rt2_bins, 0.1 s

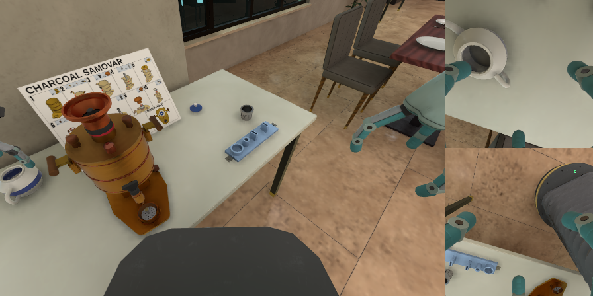R 316 -307 308, 0 0 -100, -55 84 0, 108, tips 0 -62 147, 54 31 147, -54 31 147. L 420 566 159, -1 0 -100, 18 -98 0, 120, tips 0 68 147, 59 -34 147, -58 -34 147. Base. Camera 103 -1 571, 67 -1 -74, -2 -100 0

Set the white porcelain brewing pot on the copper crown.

0 128 128 128 128 128 128 60 128 128 128 128 128 128 128 128 128 136 140 118 127 128 138 40 128 128 128 128 128 128 128 128 128 128 128 128
